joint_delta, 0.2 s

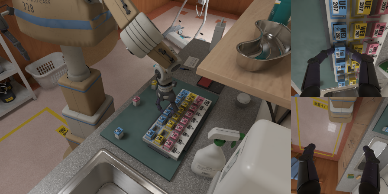R joints 116 -6 -89 100 -84 25 107, 284 -12 1274, 0 0 -100, 0 100 0, 126, tips 0 -74 146, 0 74 147. L joints 83 40 143 112 41 -29 22, 91 555 965, 3 14 -99, 24 96 14, 27, tips 0 22 146, 0 -21 146. Torso joints 741. Base. Camera 671 660 1640, -67 -25 -70, -35 94 1

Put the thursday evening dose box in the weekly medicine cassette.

R500500500501500499501500 L508483463522537498492504t500502500i500498500 B500500500
